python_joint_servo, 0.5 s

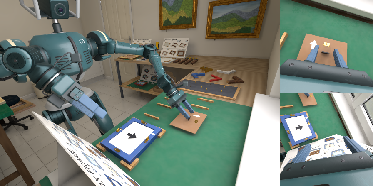R joints 95 61 -87 111 -93 58 -30, 522 -186 283, 47 41 -78, 88 -22 42, 110. L joints 74 47 -101 88 32 -42 -106, 623 267 64, 71 0 -71, 0 -100 0, 49. Torso joints 383. Base. Camera 853 -366 496, -60 68 -42, 78 62 -9
right.servo_j([1.659, 1.057, -1.525, 1.939, -1.618, 1.006, -0.530])
right.gripper.move(0.110)
left.servo_j([1.291, 0.825, -1.767, 1.534, 0.557, -0.730, -1.857])
left.gripper.move(0.049)
torso.move(0.383)
base.move(0.000, 0.000, 0.000)

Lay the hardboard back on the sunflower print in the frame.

left.servo_j([1.254, 0.804, -1.765, 1.493, 0.519, -0.703, -1.833])
